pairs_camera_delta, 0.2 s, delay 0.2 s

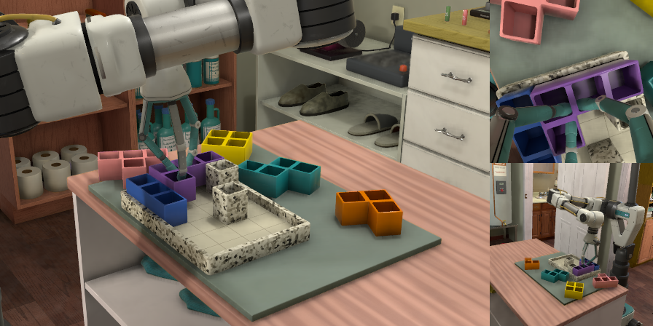R -116 17 1333, 11 90 42, 98 -1 -21, 7, tips 0 -4 198, 11 6 200, -11 6 199. Camera 605, 0 -92 -39

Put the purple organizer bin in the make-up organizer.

position x=-1 y=+11 z=+7 rotation rx=+0.1 ry=+0.0 rz=+0.0 grip=+2 thumb thumb_x=+0 thumb_y=-1 thumb_z=+0 index index_x=+1 index_y=+1 index_z=+0 middle middle_x=-1 middle_y=+1 middle_z=+0
